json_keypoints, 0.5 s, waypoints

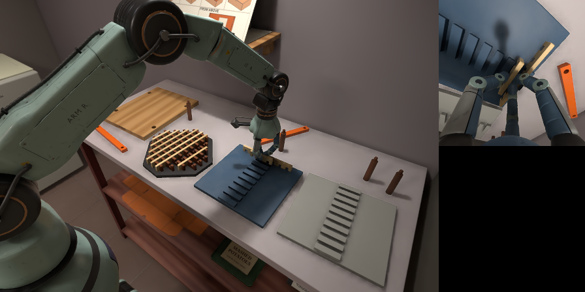R 568 -186 906, 0 1 -100, 100 3 0, 4, tips 0 -14 147, 6 5 146, -7 6 145. Camera -14 -469 1455, 61 48 -63, 60 -80 -3
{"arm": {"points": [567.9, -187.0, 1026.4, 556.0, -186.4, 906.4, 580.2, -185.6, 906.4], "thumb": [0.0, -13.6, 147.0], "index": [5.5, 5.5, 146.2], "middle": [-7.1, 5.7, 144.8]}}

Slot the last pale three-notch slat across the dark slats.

{"arm": {"points": [525.3, -125.8, 1042.9, 516.2, -130.5, 922.9, 533.4, -120.3, 922.9], "thumb": [0.0, -2.9, 142.2], "index": [-2.5, -4.5, 139.1], "middle": [-2.1, -1.4, 140.8]}}
